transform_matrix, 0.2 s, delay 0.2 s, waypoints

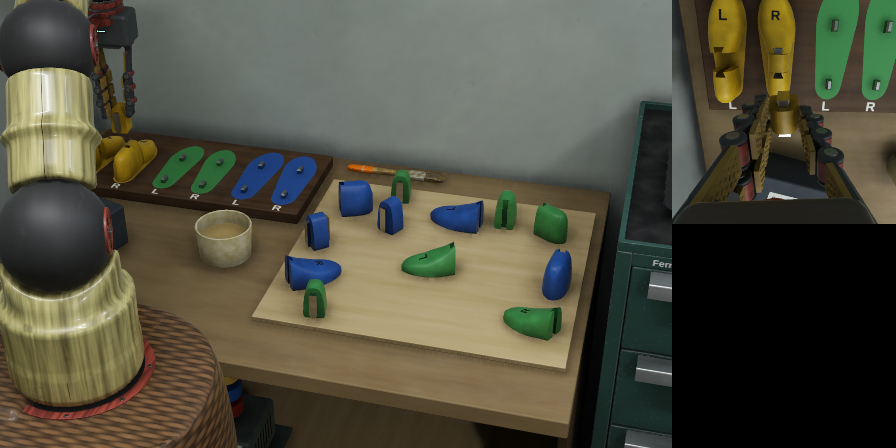R 742 285 950, 0 -1 -100, 5 -100 1, 26. Base. Camera -885 -600 1822, 81 24 -53, 27 -96 -2
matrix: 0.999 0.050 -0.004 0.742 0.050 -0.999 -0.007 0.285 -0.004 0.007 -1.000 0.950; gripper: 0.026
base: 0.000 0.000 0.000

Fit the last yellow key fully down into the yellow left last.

matrix: 1.000 0.000 0.003 0.781 0.000 -1.000 0.005 0.366 0.003 -0.005 -1.000 0.926; gripper: 0.001
